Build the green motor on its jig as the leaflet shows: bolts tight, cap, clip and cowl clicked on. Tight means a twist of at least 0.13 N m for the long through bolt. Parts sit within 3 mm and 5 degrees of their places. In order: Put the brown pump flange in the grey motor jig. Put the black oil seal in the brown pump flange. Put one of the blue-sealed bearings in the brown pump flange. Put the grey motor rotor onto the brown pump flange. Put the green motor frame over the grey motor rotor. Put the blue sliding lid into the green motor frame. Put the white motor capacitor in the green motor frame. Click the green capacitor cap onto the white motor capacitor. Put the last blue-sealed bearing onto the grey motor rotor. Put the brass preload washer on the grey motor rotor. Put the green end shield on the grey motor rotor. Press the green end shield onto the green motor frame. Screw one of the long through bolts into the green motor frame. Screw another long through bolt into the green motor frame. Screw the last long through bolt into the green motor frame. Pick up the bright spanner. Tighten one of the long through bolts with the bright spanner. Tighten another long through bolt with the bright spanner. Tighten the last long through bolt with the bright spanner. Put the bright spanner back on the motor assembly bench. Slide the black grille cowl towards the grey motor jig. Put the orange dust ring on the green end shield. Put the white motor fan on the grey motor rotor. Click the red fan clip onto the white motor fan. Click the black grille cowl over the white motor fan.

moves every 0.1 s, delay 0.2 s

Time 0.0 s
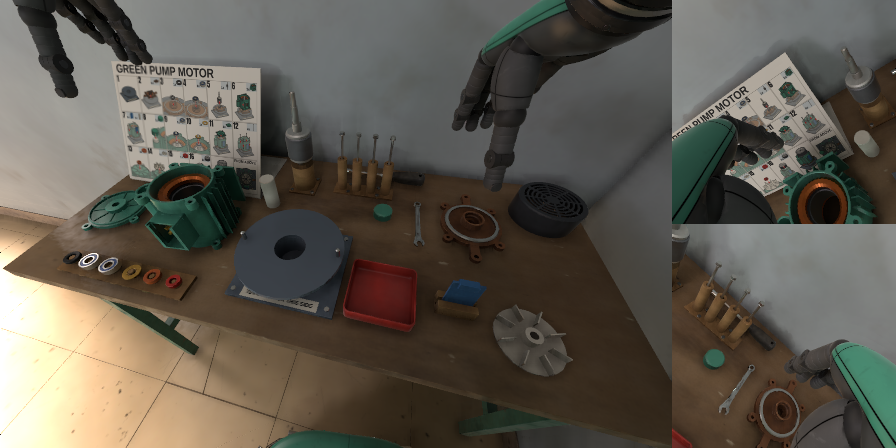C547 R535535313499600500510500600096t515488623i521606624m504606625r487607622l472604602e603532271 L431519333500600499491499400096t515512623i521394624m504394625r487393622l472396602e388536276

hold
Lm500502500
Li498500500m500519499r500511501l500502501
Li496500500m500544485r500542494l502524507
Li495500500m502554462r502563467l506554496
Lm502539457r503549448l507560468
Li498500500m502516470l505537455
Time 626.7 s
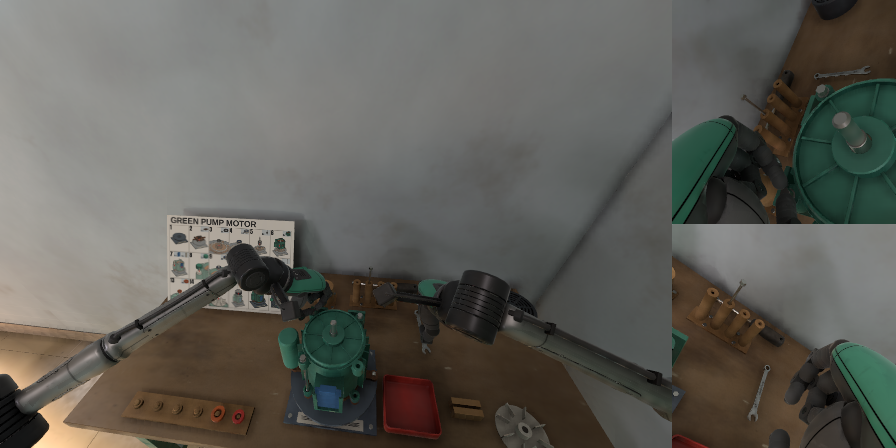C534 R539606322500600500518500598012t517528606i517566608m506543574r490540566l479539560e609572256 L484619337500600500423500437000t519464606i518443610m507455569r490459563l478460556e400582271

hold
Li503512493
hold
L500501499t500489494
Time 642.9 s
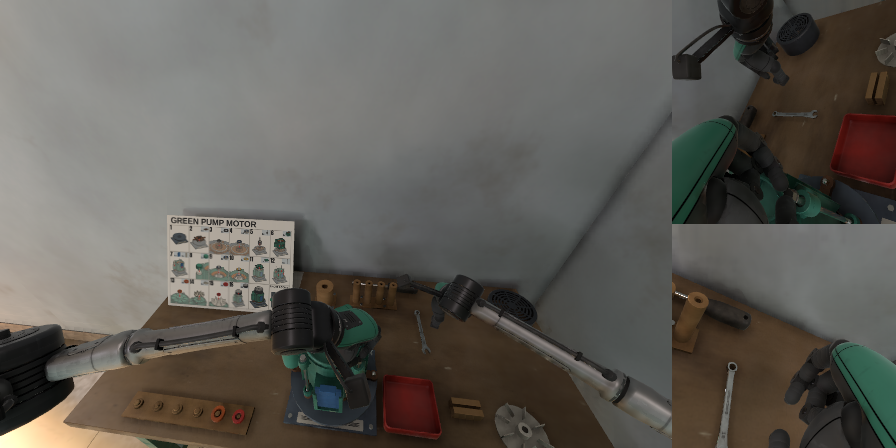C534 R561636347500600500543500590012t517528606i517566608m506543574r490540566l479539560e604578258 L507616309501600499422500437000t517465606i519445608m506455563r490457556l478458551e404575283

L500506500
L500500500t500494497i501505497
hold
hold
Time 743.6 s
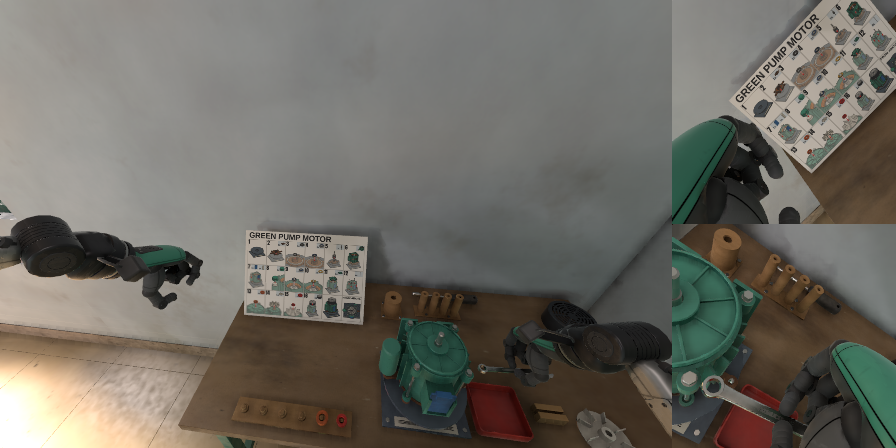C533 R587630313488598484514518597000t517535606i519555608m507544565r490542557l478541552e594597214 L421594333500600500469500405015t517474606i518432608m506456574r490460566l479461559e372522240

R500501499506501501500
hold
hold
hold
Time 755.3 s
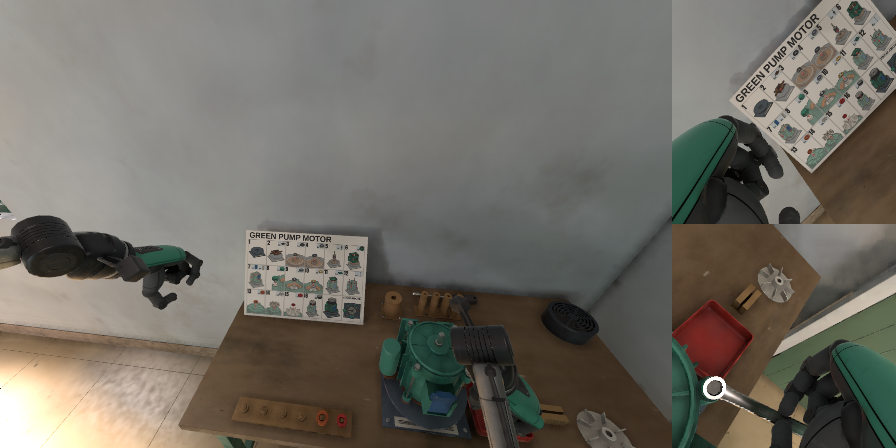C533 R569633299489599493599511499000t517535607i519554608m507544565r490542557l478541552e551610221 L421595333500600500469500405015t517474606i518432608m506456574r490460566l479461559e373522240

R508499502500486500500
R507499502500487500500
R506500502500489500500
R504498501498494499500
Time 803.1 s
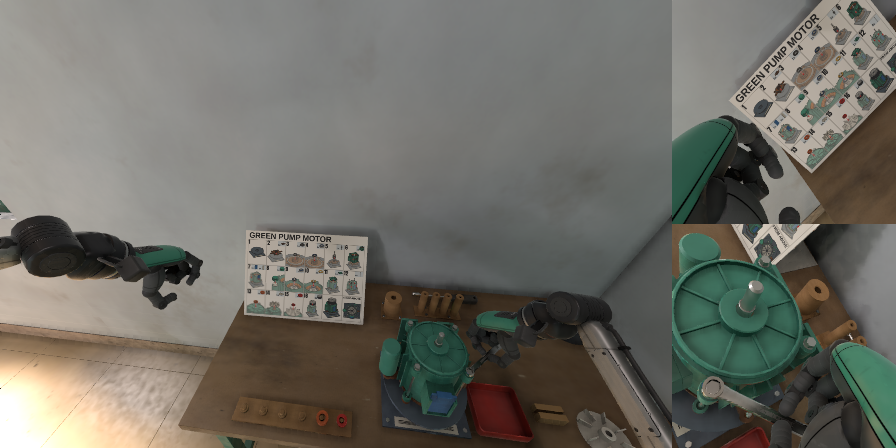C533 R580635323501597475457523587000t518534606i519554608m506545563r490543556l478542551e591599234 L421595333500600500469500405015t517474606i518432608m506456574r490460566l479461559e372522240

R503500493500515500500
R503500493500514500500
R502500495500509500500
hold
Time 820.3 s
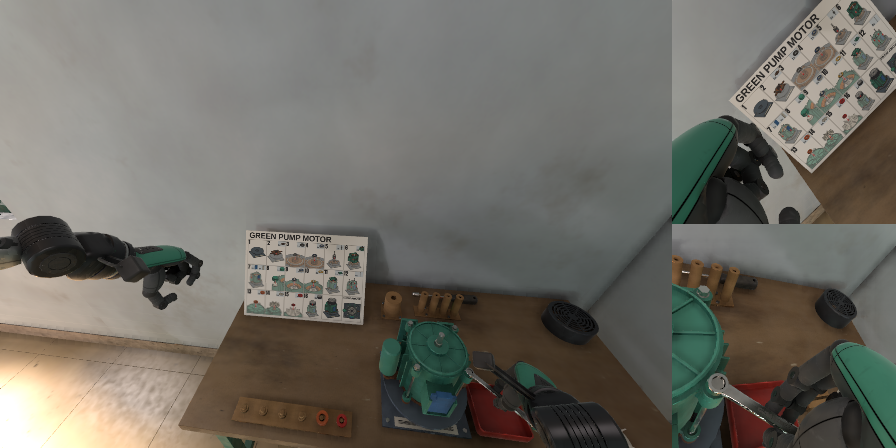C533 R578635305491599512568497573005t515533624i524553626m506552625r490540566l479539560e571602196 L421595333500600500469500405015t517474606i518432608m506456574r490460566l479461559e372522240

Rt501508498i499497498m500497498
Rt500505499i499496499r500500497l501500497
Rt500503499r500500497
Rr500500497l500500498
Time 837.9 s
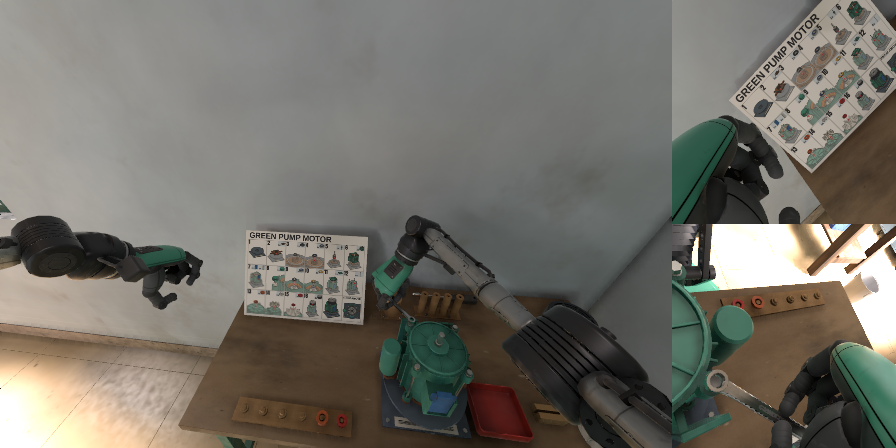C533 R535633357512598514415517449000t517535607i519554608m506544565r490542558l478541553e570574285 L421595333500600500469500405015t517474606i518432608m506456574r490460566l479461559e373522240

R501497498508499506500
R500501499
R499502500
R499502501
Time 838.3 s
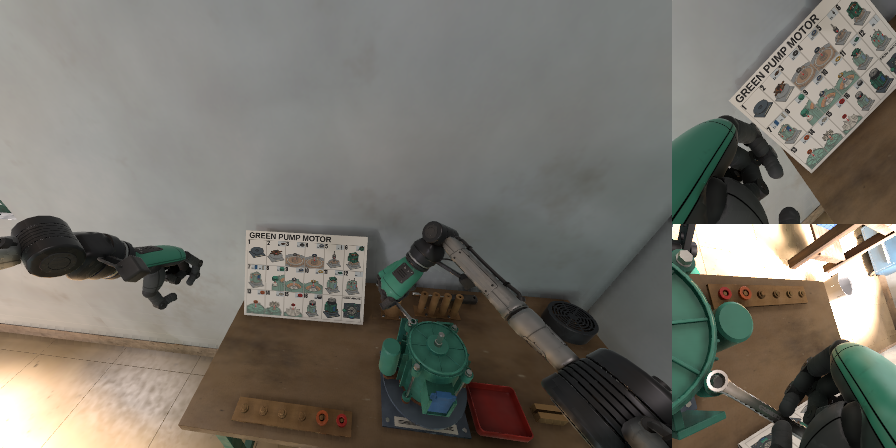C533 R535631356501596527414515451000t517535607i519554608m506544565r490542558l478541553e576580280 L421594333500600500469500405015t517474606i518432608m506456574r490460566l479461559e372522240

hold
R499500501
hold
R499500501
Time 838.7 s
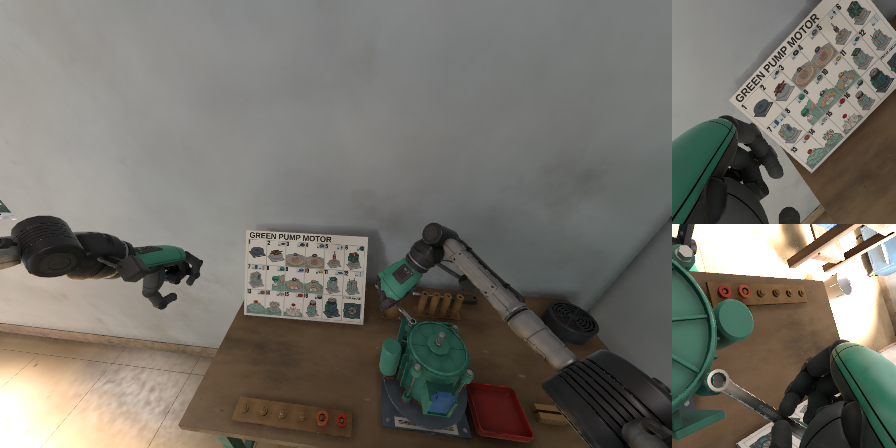C533 R535631356501596527414515450000t518535607i519554608m506544565r490542558l478541553e576579280 L421595333500600500469500405015t517474606i518432608m506456574r490460566l479461559e372522240

R499501501498500499500
R499502502497500498500
R499503502495500497500
R499504502494500496500
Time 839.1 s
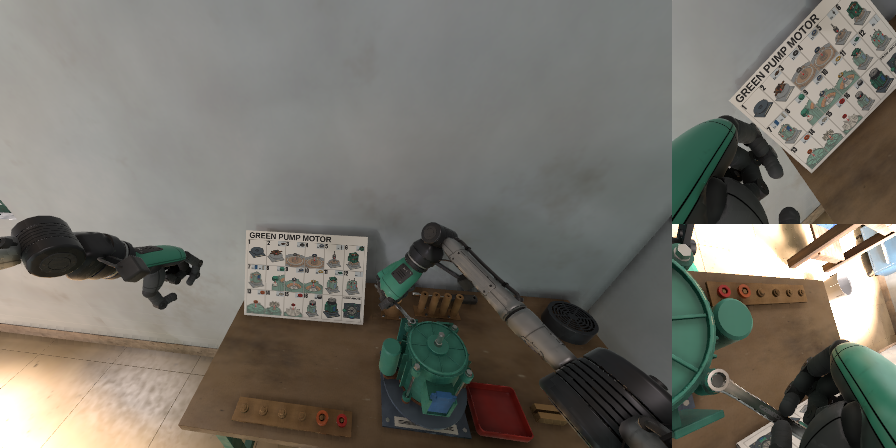C533 R535632357501597526414515450000t518535607i519554608m506544565r490542558l478541553e575579281 L421595333500600500469500405015t517474606i518432608m506456574r490460566l479461559e372522240

R498505501493500495500
R499504501493500495500
R499504501494500495500
R499503501495500496500
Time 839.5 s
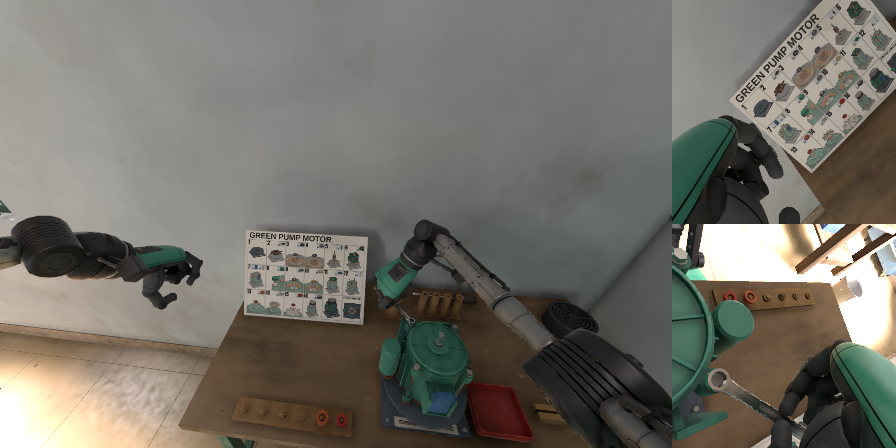C533 R534634357508598517415515449000t518535607i519554608m506544565r490542558l478541553e568574286 L421595333500600500469500405015t517474606i518432608m506456574r490460566l479461559e372522240

R500502500497500497500
hold
R500500500499500500500
hold
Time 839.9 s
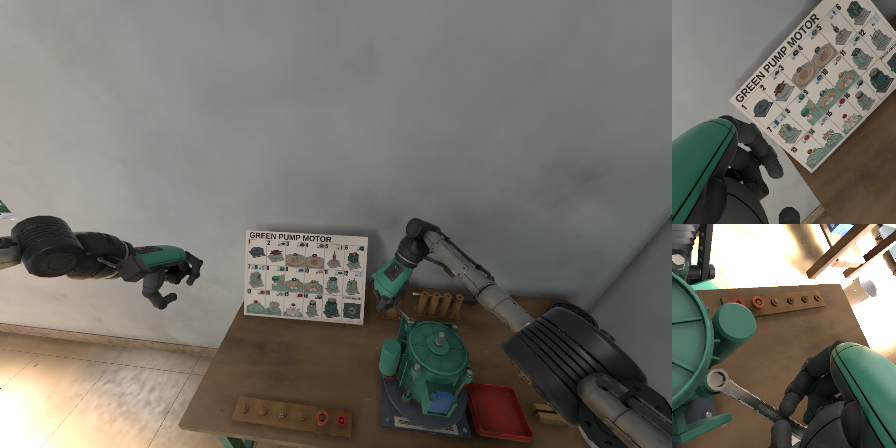C533 R535635357512599511416516448000t518535607i519554608m506544565r490542558l478541553e565571289 L421595333500600500469500405015t517474606i518432608m506456574r490460566l479461559e372522240

hold
hold
R501500500501501500500
R502500500502502501500
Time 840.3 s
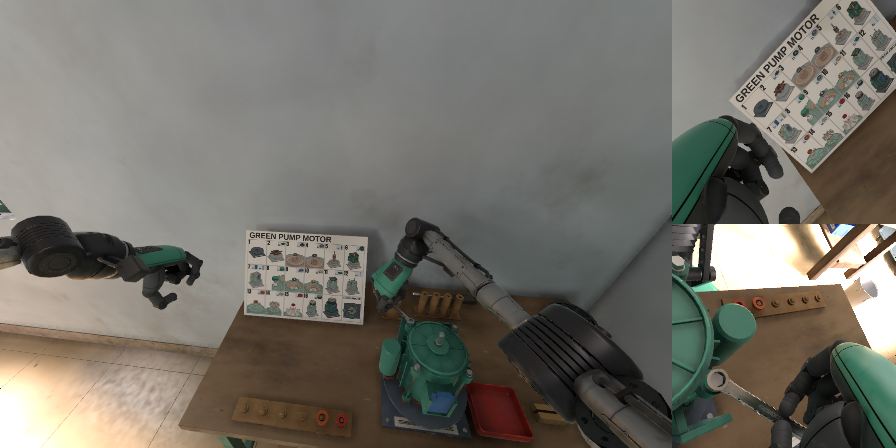C533 R534635357512599510416516448000t518535607i519554608m506544565r490542558l478541553e564570289 L421595333500600500469500405015t517474606i518432608m506456574r490460566l479461559e372522240

R503501501501505501500
R503500502500507500500
R505500503500509500500
R506500503500511500500
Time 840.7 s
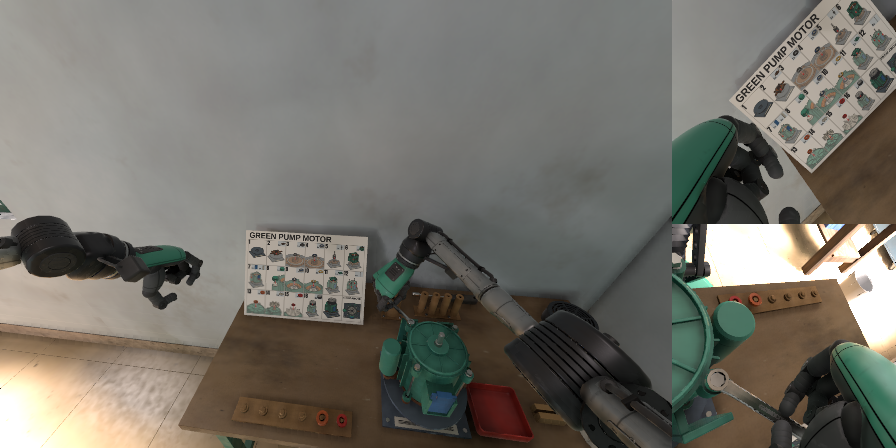C533 R535635357512599510413516453000t518535607i519554608m506544565r490542558l478541553e566572288 L421595333500600500469500405015t517474606i518432608m506456574r490460566l479461559e372522240

R507500503500513500500
R508500504500514500500
R509500504500515500500
R509500503500515500500
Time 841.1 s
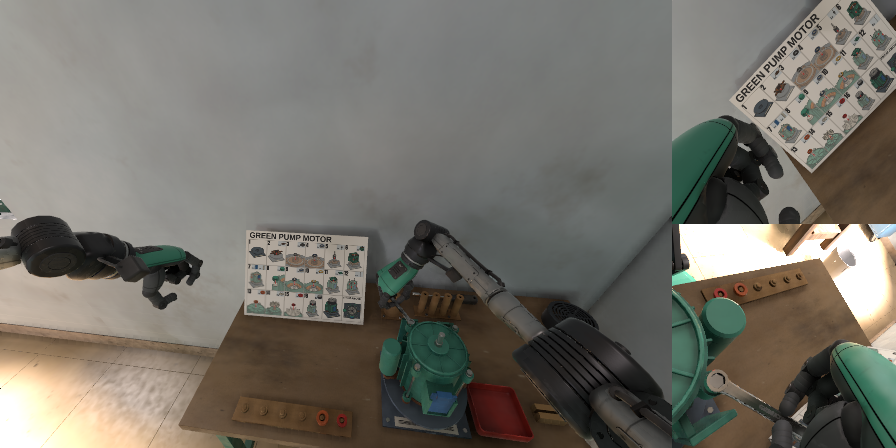C533 R538635359514599508406516469000t517535606i519554608m506544565r490542558l478541553e569574286 L421595333500600500469500405015t517474606i518432608m506456574r490460566l479461559e373522240

R508500503500515500500
R508500502500514500500
R506500502500509500500
R504500501
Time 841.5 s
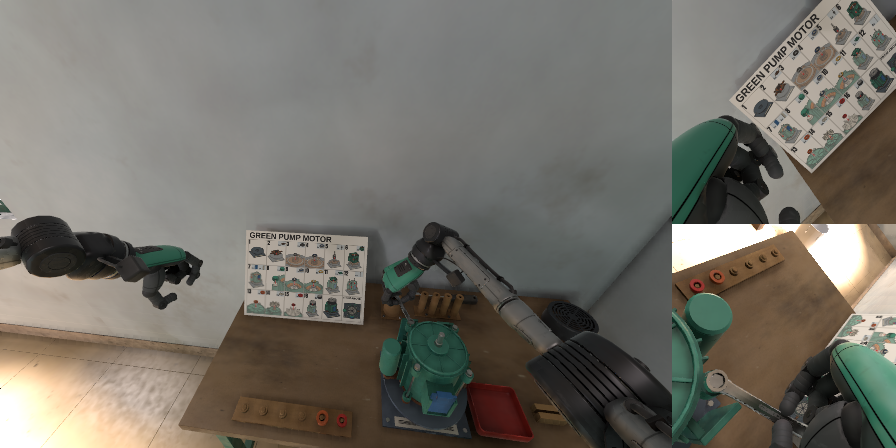C533 R541635360515599505402516489000t517535606i519555608m506544565r490542558l478541553e573577283 L421595333500600500469500405015t517474606i518432608m506456574r490460566l479461559e372522240

hold
Rt500506497i501495498m500501499r500501498l500501499
hold
hold
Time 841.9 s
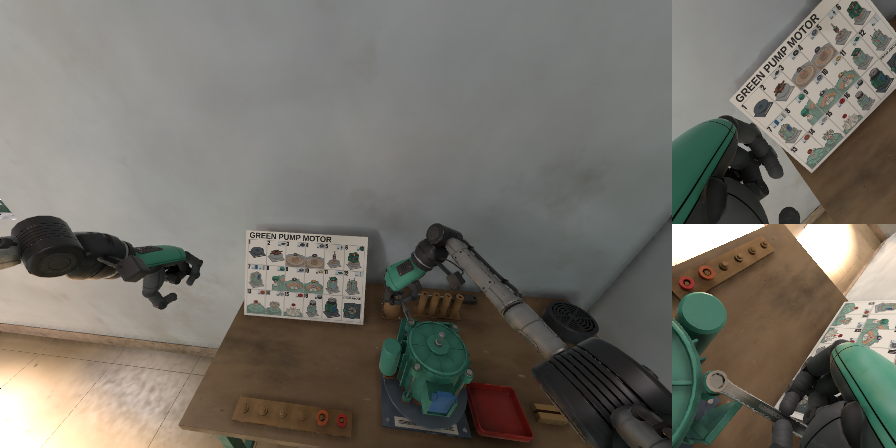C533 R541635360515599505402516492000t518535606i519555608m506544565r490542558l478541553e574577283 L421595333500600500469500405015t517474606i518432608m506456574r490460566l479461559e372522240

R504500501500506500500m500500498l500500499
R507500501500512500500
R510500501500515500500
R511500500500515500500
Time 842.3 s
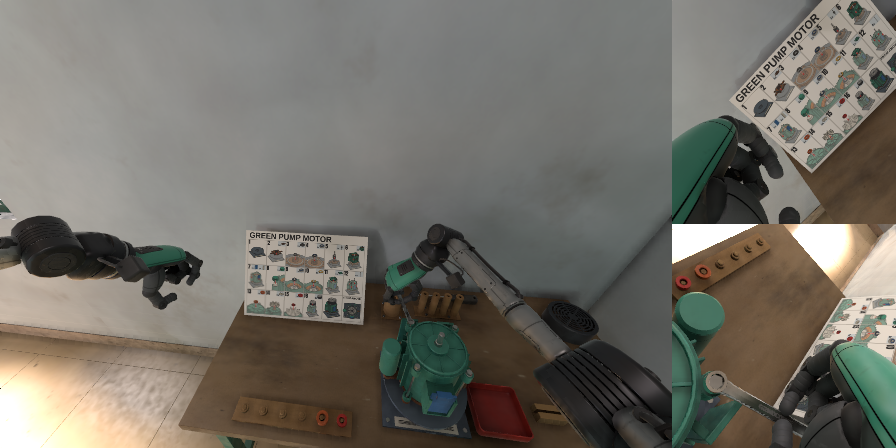C533 R542635360516599503401516500000t517536606i519555608m506545563r490543556l478542551e575578281 L421595333500600500469500405015t517474606i518432608m506456574r490460566l479461559e373522240

R511501500500515500500
R510501500500514500500
R507501500500509500500e509502494
Re506499498
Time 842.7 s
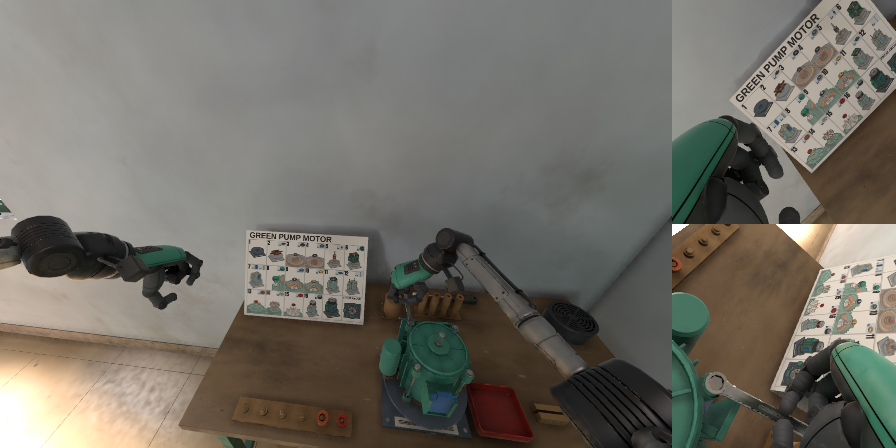C533 R545635360516599501403516518000t517536606i519555609m506545563r490543556l478542551e578581278 L421595333500600500469500405015t517474606i518432608m506456574r490460566l479461559e373522240

hold
hold
R502500500
hold
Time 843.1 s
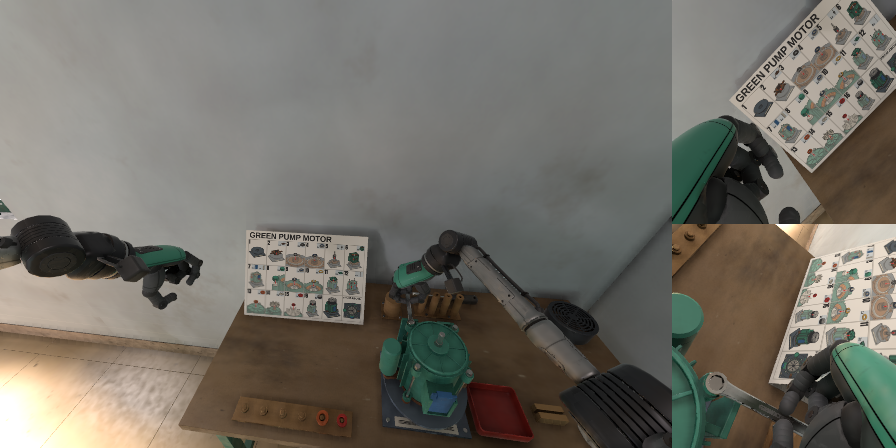C533 R546635360516599500404516523000t517536606i519555609m506545563r490543556l478542551e580581277 L421594333500600500469500405015t517474606i518432608m506456574r490460566l479461559e373522240

hold
hold
R504501500500505500500
R507501499500510500500
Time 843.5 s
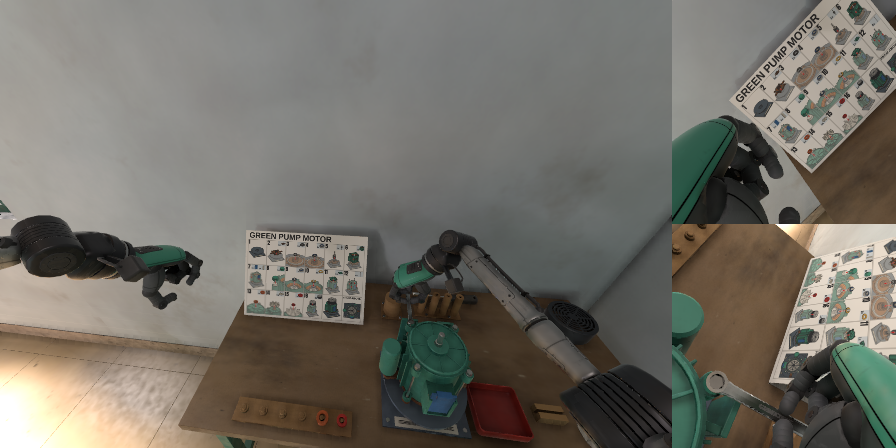C533 R546635360516599500404516523000t517536606i519555609m506545563r490543556l478542551e580581277 L421595333500600500469500405015t517474606i518432608m506456574r490460566l479461559e373522240

R509500498500513500500
R510501498500513500500
R508501499500509500500
hold
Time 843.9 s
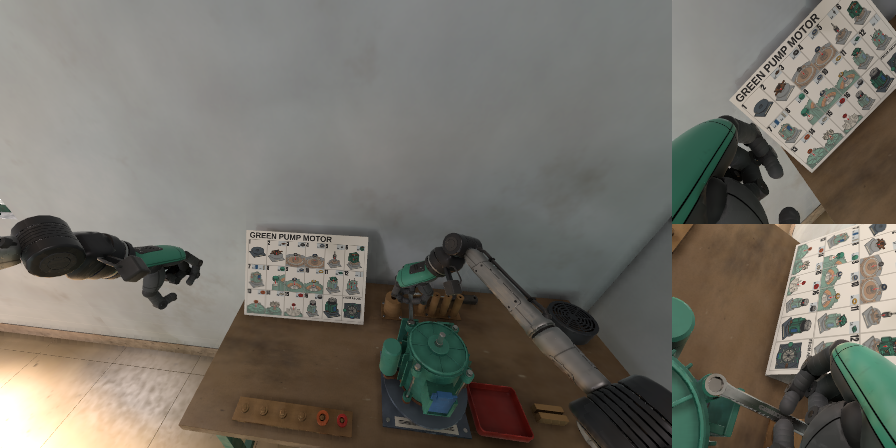C533 R548635359515599498409515538000t517536606i519556609m506545563r490543556l478542551e583583274 L421595333500600500469500405015t517474606i518432608m506456574r490460566l479461559e373522240

hold
hold
Rt501504498i501493497
hold
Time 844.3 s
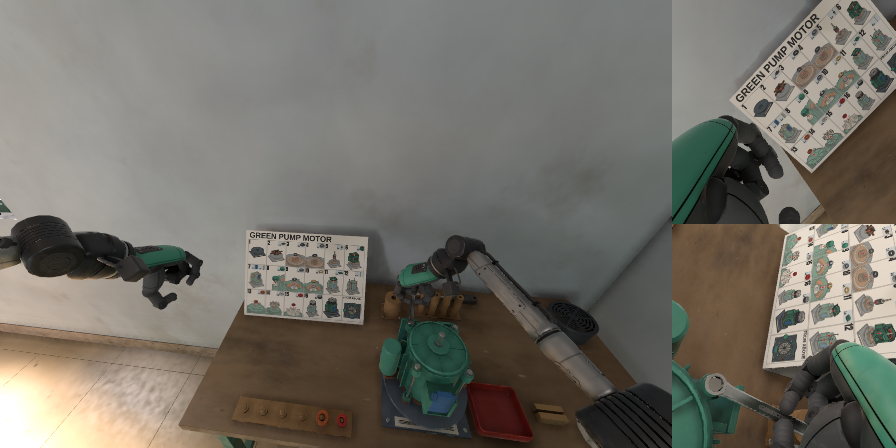C533 R549635359515599497410515541000t517536606i519556609m506545563r490543556l478542551e584583273 L421595333500600500469500405015t517474606i518432608m506456574r490460566l479461559e373522240

hold
R499501501500495499500
R496501501500489499500
R494500502500486500500
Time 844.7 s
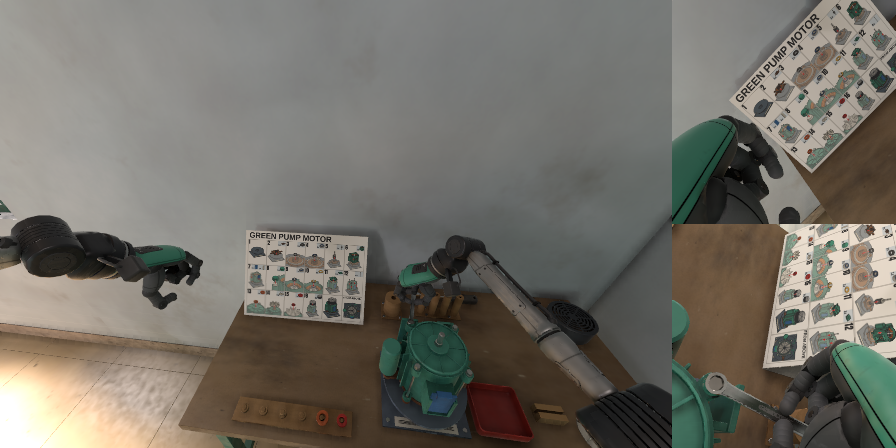C533 R549635359516599497409516539000t517536606i519555609m506545563r490543556l478542551e583583273 L421594333500600500469500405015t517474606i518432608m506456574r490460566l479461559e373522240

R493500502500487501500
R495499501500491500500
hold
hold
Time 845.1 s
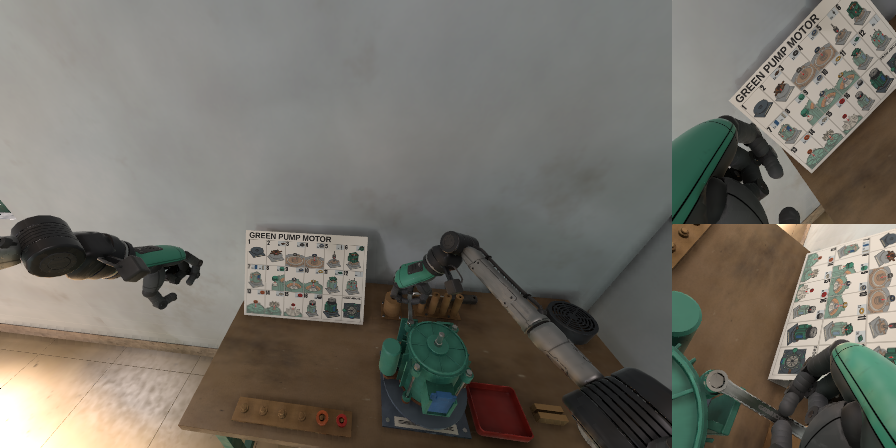C533 R547635360516599500404516524000t518535607i519554609m506545563r490543556l478542551e580581277 L421594333500600500469500405015t517474606i518432608m506456574r490460566l479461559e372522240

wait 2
R500500500499500498500
R499499500498500496500
R499499501496500495500
R499500500495500496500
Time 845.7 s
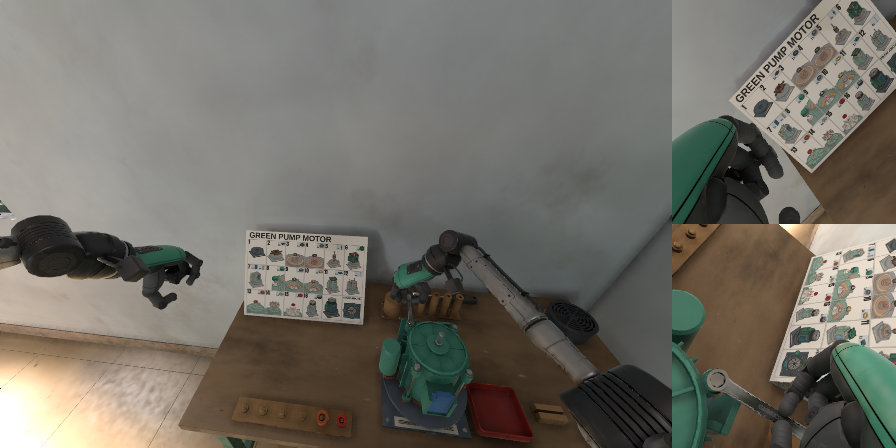C533 R547635360518598499404518523000t518535607i519554609m506545563r490543556l478542551e580580278 L421594333500600500469500405015t517474606i518432608m506456574r490460566l479461559e372522240

R500500500495500498500
R500499500495500500500
R500498500495499501500
R500498500495499501500
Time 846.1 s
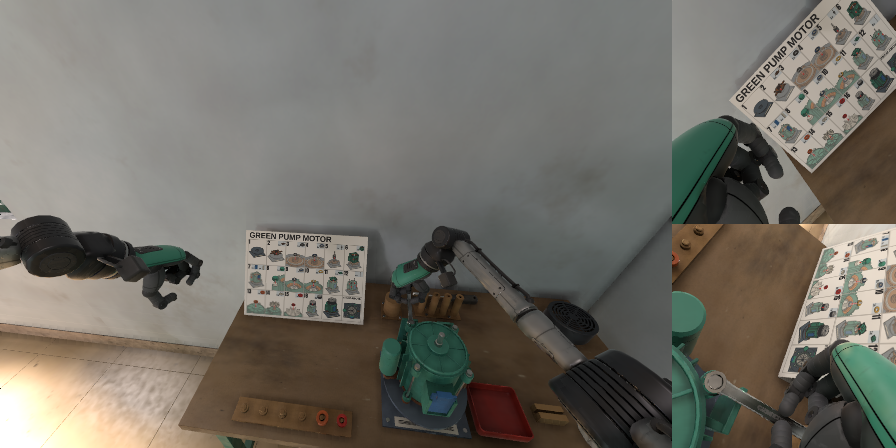C533 R547635360523597494405523522000t517535607i519554609m506545563r490543556l478542551e578578280 L421595333500600500469500405015t517474606i518432608m506456574r490460566l479461559e372522240

R500499500495500501500
R500499500495500501500
R500499500496500501500
R500498500497500500500
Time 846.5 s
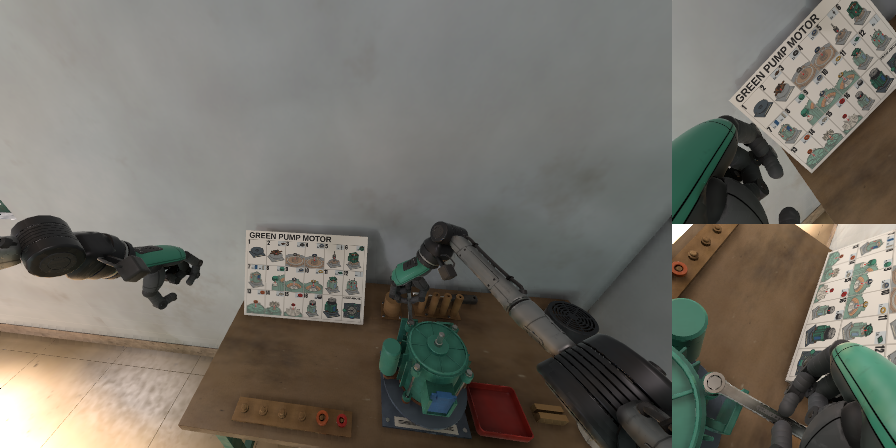C533 R547635359521597486405524520000t517535607i519554608m506545563r490543556l478542551e574575284 L421594333500600500469500405015t517474606i518432608m506456574r490460566l479461559e372522240

R500499500498500500500
hold
hold
hold
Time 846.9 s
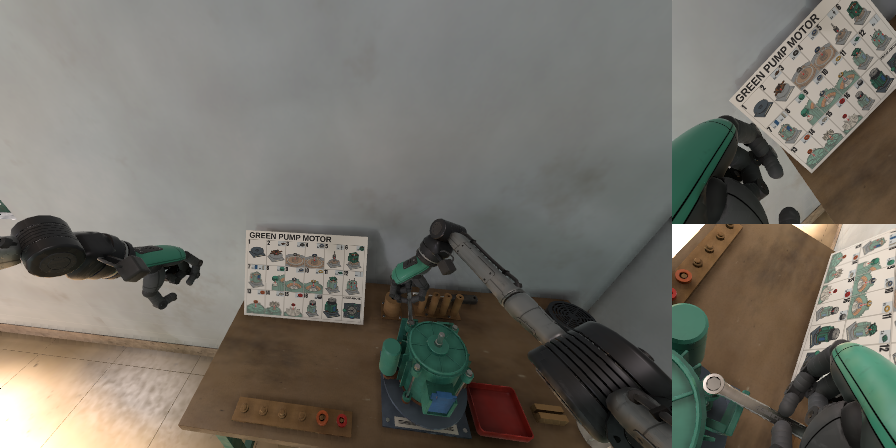C533 R547635359521596482405524519000t517535607i519554608m506545563r490543556l478542551e572573286 L421594333500600500469500405015t517474606i518432608m506456574r490460566l479461559e372522240

hold
hold
R500501499
R500503499
R500505500
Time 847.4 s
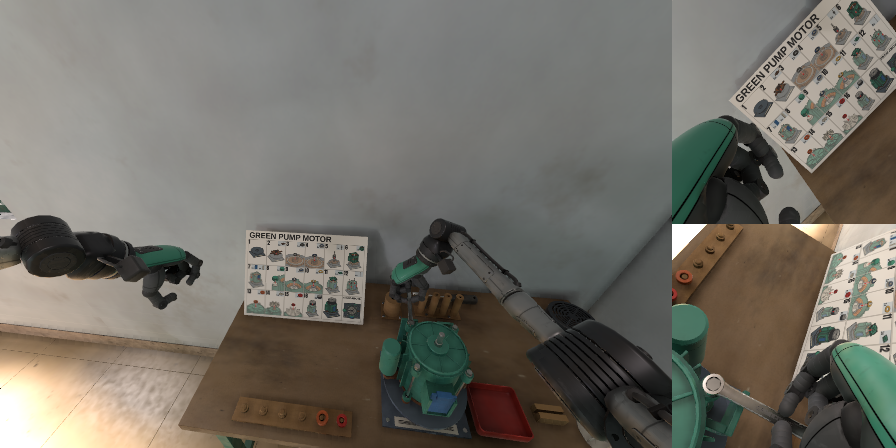C533 R547635359521596482405524519000t517535607i519554608m506545563r490543556l478542551e572573286 L421594333500600500469500405015t517474606i518432608m506456574r490460566l479461559e372522240

R500505500
R500503500
R500502499
R500501500
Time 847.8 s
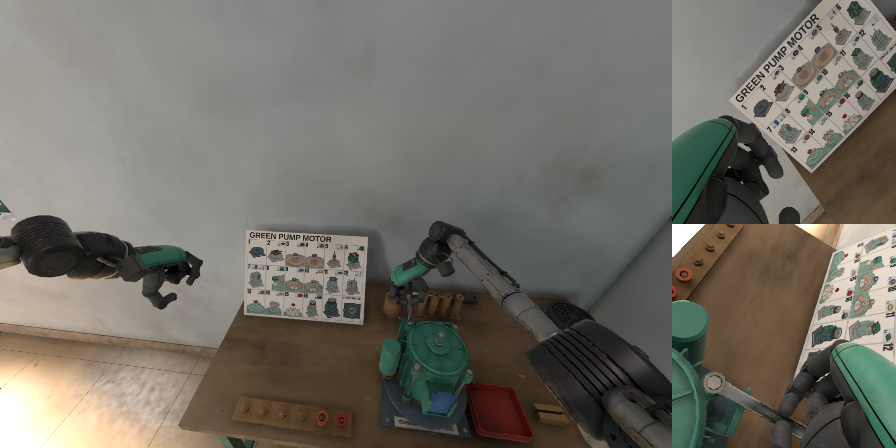C533 R547637359521596482405524519000t517534607i519554608m506545563r490543556l478542551e571573286 L421594333500600500469500405015t517474606i518432608m506456574r490460566l479461559e372522240

hold
R500498501
R500496501
R500494501
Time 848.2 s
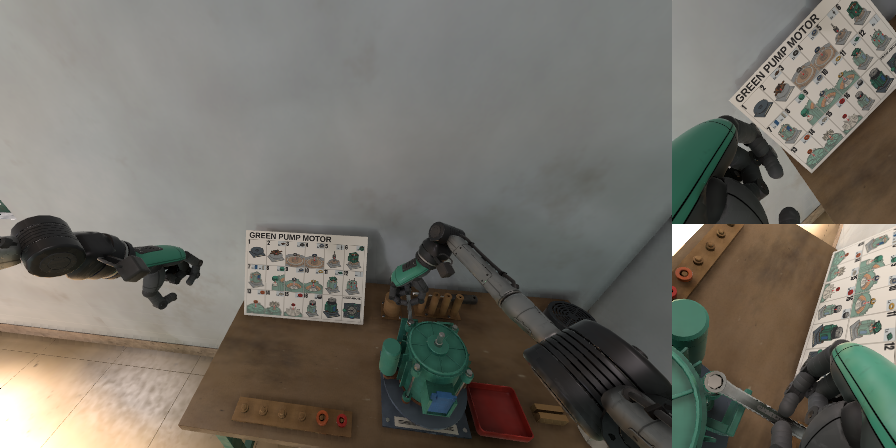C533 R547637359521596482405524519000t517534607i519554608m506545563r490543556l478542551e571573286 L421594333500600500469500405015t517474606i518432608m506456574r490460566l479461559e372522240

R501493501
R501493501
R500494500
Rt500507496i501496498
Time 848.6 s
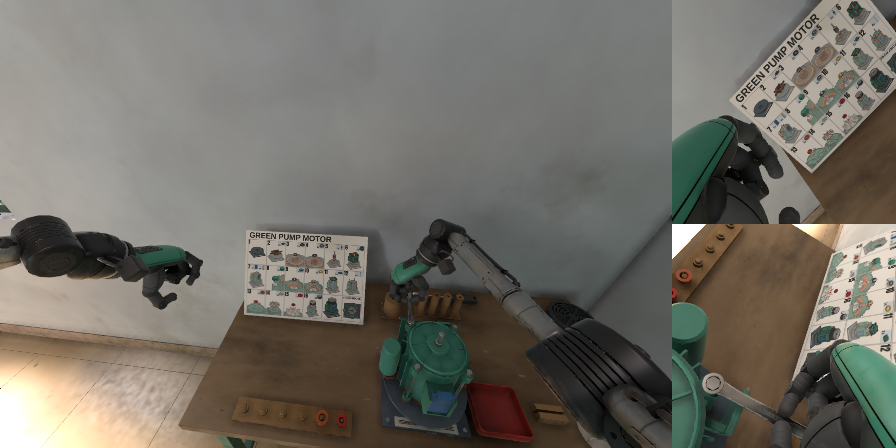C533 R547635360521596482405524518000t518534607i519554608m506545563r490543556l478542551e572573286 L421594333500600500469500405015t517474606i518432608m506456574r490460566l479461559e372522240

hold
hold
R500501500502500502500
R501503500505500504500
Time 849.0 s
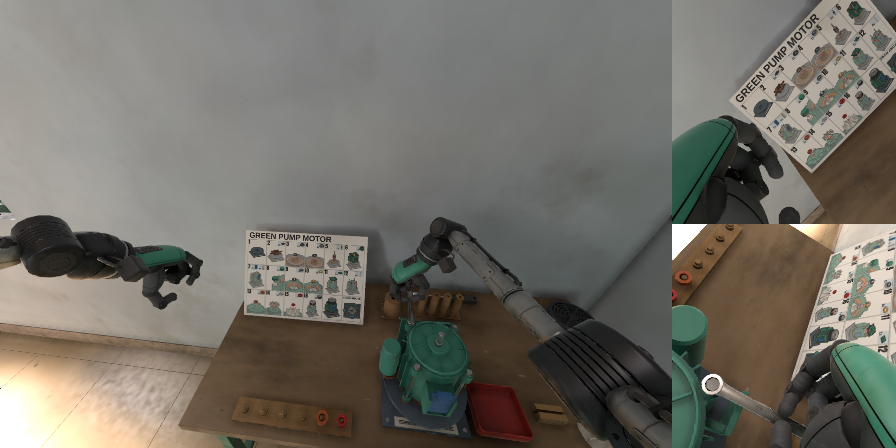C533 R547634359521596482405524519000t518534607i519554608m506545563r490543556l478542551e572573286 L421594333500600500469500405015t517474606i518432608m506456574r490460566l479461559e372522240

R501503499508500506500
R501503499510499507500
R501502499510499506500
R501501499508499504500
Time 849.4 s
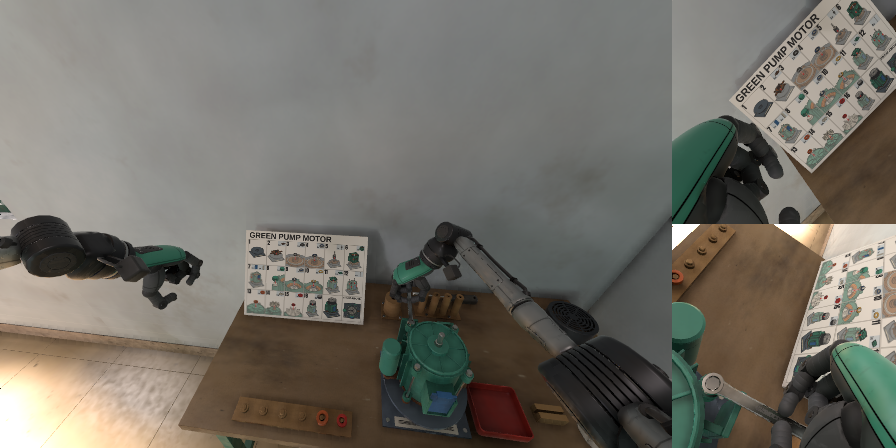C533 R546635360514599492403515520000t517535607i519554608m506545563r490543556l478542551e577578281 L421594333500600500469500405015t517474606i518432608m506456574r490460566l479461559e372522240

R501500499505500502500
hold
hold
R500500500
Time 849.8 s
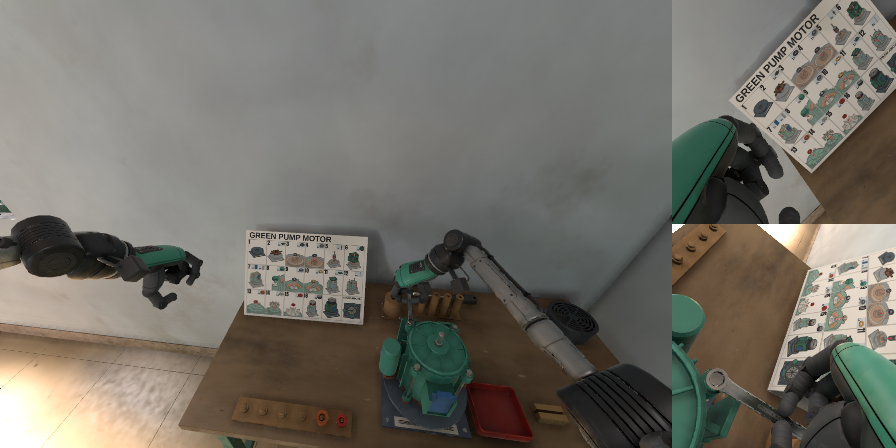C533 R546635360510599500403510521000t517535607i519554608m506545563r490543556l478542551e580581277 L421594333500600500469500405015t517474606i518432608m506456574r490460566l479461559e372522240

hold
hold
R498500501498496499500
R496500501496494498500
R498499501495499497500
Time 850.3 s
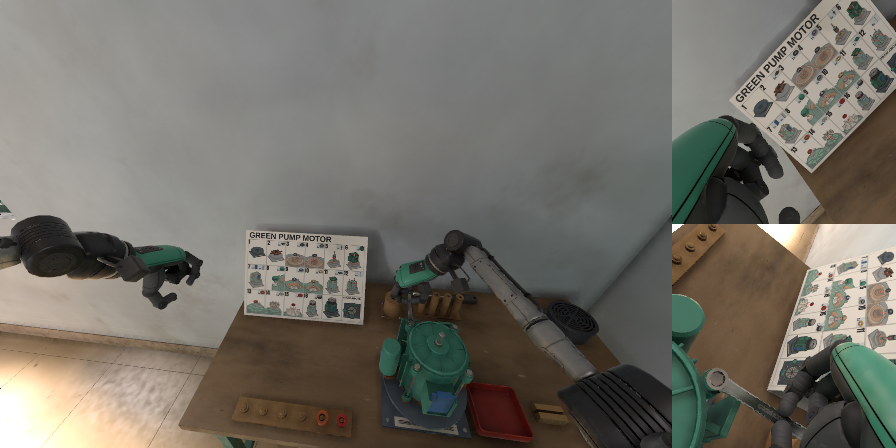C533 R546635360511599499402511519000t517535607i519554608m506545563r490543556l478542551e579580278 L421594333500600500469500405015t517474606i518432608m506456574r490460566l479461559e372522240

R502500500497507496500
R506500499498511497500
R506500499499510499500
R502499499499501501500
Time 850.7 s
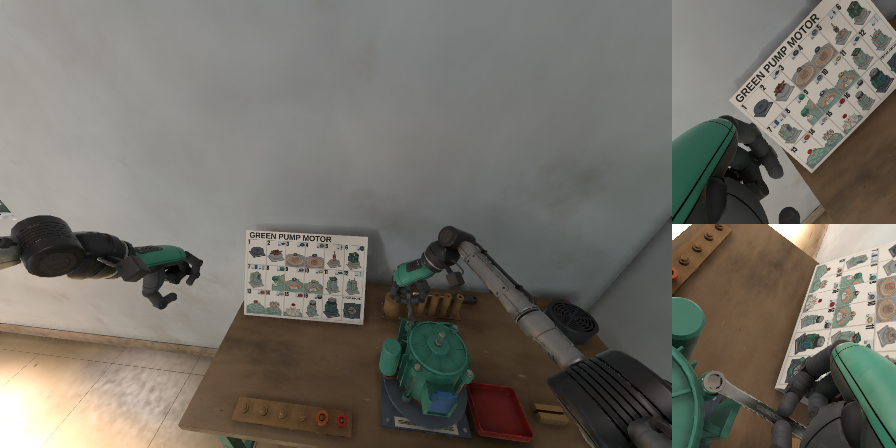C533 R547635360515599493404516524000t517535607i519554608m506545563r490543556l478542551e578579279 L421595333500600500469500405015t517474606i518432608m506456574r490460566l479461559e373522240

R497500500499492501500
R494500500499487500500
R494500500499488500500
R498499500499495500500
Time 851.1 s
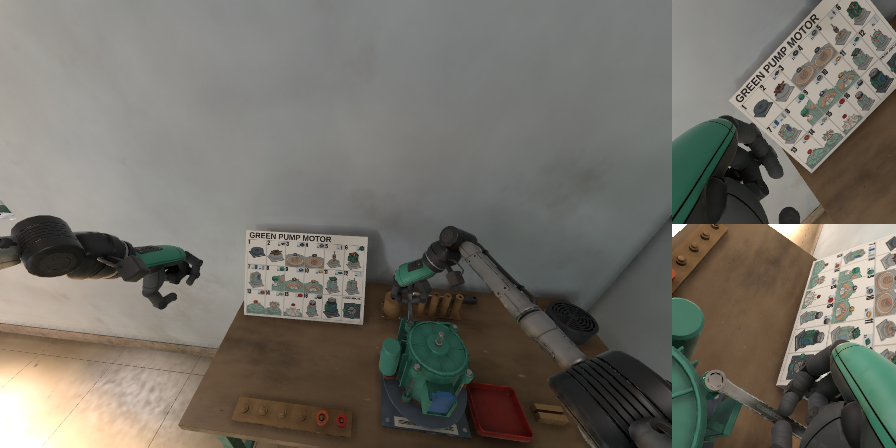C533 R546635360514599492403515520000t517535607i519554609m506545563r490543556l478542551e577579280 L421594333500600500469500405015t517474606i518432608m506456574r490460566l479461559e372522240

R503499499498503500500
R507499499498509500500
R507499499499509501500
R502500500499503501500
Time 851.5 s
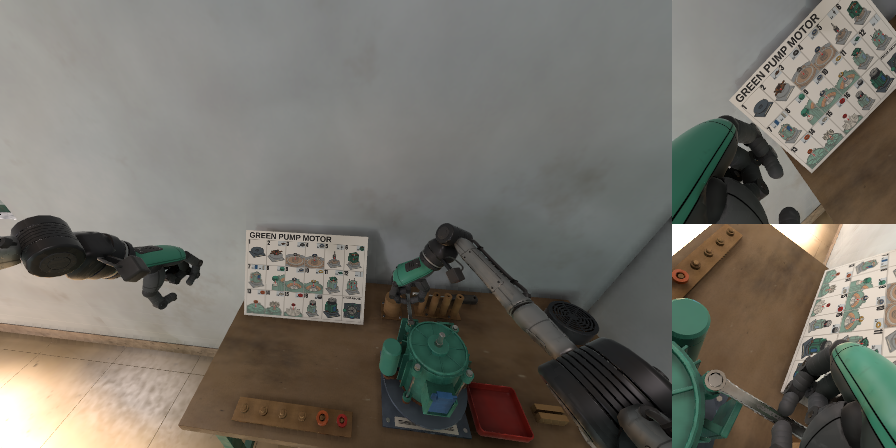C533 R547635359514598490403516518000t517535607i519554609m506545563r490543556l478542551e576577282 L421595333500600500469500405015t517474606i518432608m506456574r490460566l479461559e372522240

R497500501499495500500
R493499501499491500500
R494499501499492500500
R499499500499500500500
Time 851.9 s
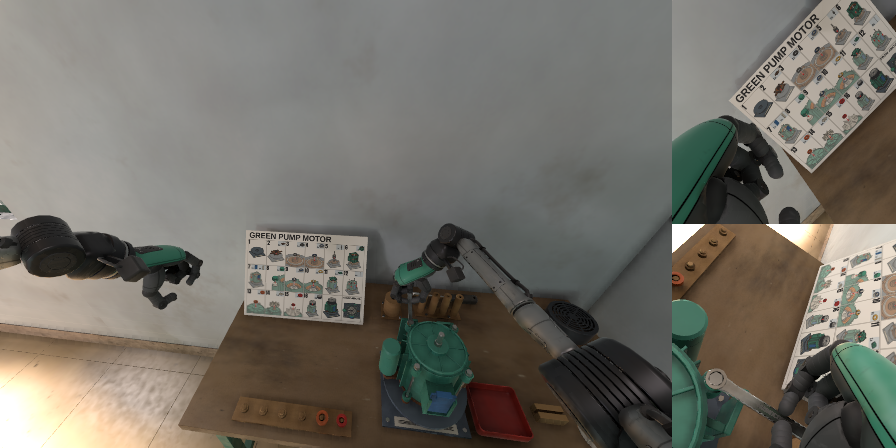C533 R546635360514598489403516516000t517535607i519555609m506545563r490543556l478542551e574576283 L421594333500600500469500405015t517474606i518432608m506456574r490460566l479461559e372522240

R504499499499508500500
R507499499499512500500
R506500499499511501500
R502500499499503501500
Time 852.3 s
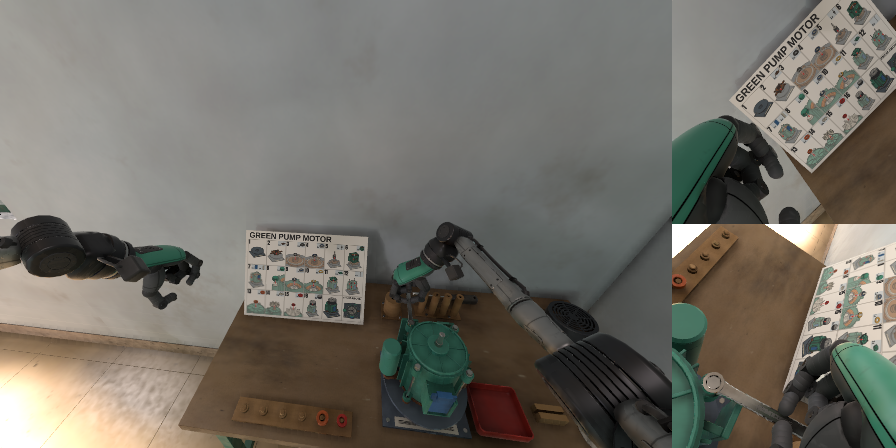C533 R547635359514598487403516520000t517535607i519555609m506545563r490543556l478542551e574576283 L421595333500600500469500405015t517474606i518432608m506456574r490460566l479461559e373522240

R497499500499495500500
R493499501498488500500
R493499501498488500500
R498499500499495500500
